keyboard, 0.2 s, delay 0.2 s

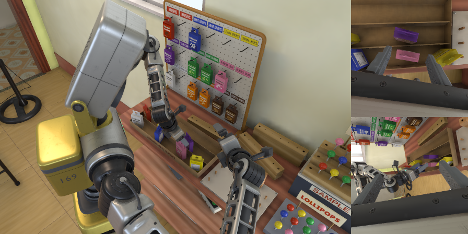R 148 647 540, -11 47 88, 44 81 -38, 110. L 13 873 756, 37 90 22, 51 0 -86, 69. Base. Camera 1002, -1 70 71, 100 1 0

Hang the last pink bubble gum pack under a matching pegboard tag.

L> f23 w1 q3
